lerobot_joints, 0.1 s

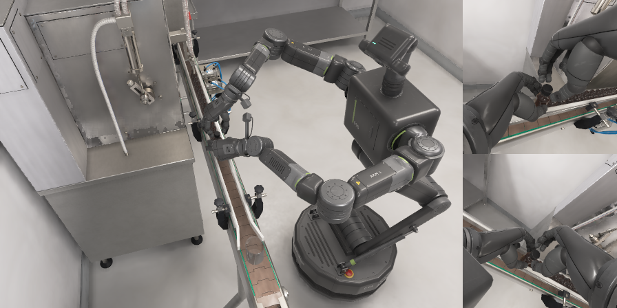R joints 116 36 -97 91 75 -74 58, 598 -149 1027, 0 0 -100, 100 1 0, 30, tips 15 24 124, 24 69 125, 7 69 125, -10 40 66, -21 39 59. L joints 94 16 -91 85 -128 33 -71, 595 -146 974, 0 -81 -59, -100 0 0, 25, tips 14 -30 124, 24 -70 125, 7 -70 125, -10 -43 56, -22 -42 51. Torso joints 225. Camera 757 783 1884, -15 -68 -72, -97 26 -4
{"right_j1.pos": 116.1, "right_j2.pos": 35.9, "right_j3.pos": -96.8, "right_j4.pos": 91.1, "right_j5.pos": 75.3, "right_j6.pos": -73.7, "right_j7.pos": 57.7, "right_grip.pos": 31, "right_thumb_x.pos": 14.9, "right_thumb_y.pos": 24.3, "right_thumb_z.pos": 124.2, "right_index_x.pos": 24.2, "right_index_y.pos": 69.2, "right_index_z.pos": 125.4, "right_middle_x.pos": 6.7, "right_middle_y.pos": 69.4, "right_middle_z.pos": 125.4, "right_ring_x.pos": -9.9, "right_ring_y.pos": 39.9, "right_ring_z.pos": 65.9, "right_little_x.pos": -21.1, "right_little_y.pos": 39.0, "right_little_z.pos": 59.5, "left_j1.pos": 94.2, "left_j2.pos": 16.4, "left_j3.pos": -91.2, "left_j4.pos": 85.1, "left_j5.pos": -128.4, "left_j6.pos": 33.3, "left_j7.pos": -71.1, "left_grip.pos": 26, "left_thumb_x.pos": 14.5, "left_thumb_y.pos": -30.1, "left_thumb_z.pos": 123.7, "left_index_x.pos": 23.8, "left_index_y.pos": -70.0, "left_index_z.pos": 125.0, "left_middle_x.pos": 6.6, "left_middle_y.pos": -69.7, "left_middle_z.pos": 125.0, "left_ring_x.pos": -10.3, "left_ring_y.pos": -43.1, "left_ring_z.pos": 55.6, "left_little_x.pos": -21.8, "left_little_y.pos": -41.6, "left_little_z.pos": 50.7, "t1.pos": 224.8}

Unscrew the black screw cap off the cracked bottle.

{"right_j1.pos": 118.4, "right_j2.pos": 28.0, "right_j3.pos": -100.5, "right_j4.pos": 87.2, "right_j5.pos": 72.7, "right_j6.pos": -87.5, "right_j7.pos": 84.4, "right_grip.pos": 31, "right_thumb_x.pos": 15.1, "right_thumb_y.pos": 24.1, "right_thumb_z.pos": 124.2, "right_index_x.pos": 24.2, "right_index_y.pos": 69.2, "right_index_z.pos": 125.4, "right_middle_x.pos": 6.6, "right_middle_y.pos": 70.0, "right_middle_z.pos": 125.4, "right_ring_x.pos": -9.9, "right_ring_y.pos": 39.8, "right_ring_z.pos": 65.9, "right_little_x.pos": -20.8, "right_little_y.pos": 39.0, "right_little_z.pos": 59.5, "left_j1.pos": 94.1, "left_j2.pos": 16.4, "left_j3.pos": -91.2, "left_j4.pos": 85.1, "left_j5.pos": -128.4, "left_j6.pos": 33.3, "left_j7.pos": -71.1, "left_grip.pos": 10, "left_thumb_x.pos": 18.3, "left_thumb_y.pos": -65.1, "left_thumb_z.pos": 107.7, "left_index_x.pos": 21.5, "left_index_y.pos": -51.7, "left_index_z.pos": 119.6, "left_middle_x.pos": 5.9, "left_middle_y.pos": -53.5, "left_middle_z.pos": 118.9, "left_ring_x.pos": -10.5, "left_ring_y.pos": -43.4, "left_ring_z.pos": 55.4, "left_little_x.pos": -21.4, "left_little_y.pos": -41.5, "left_little_z.pos": 50.7, "t1.pos": 225.0}
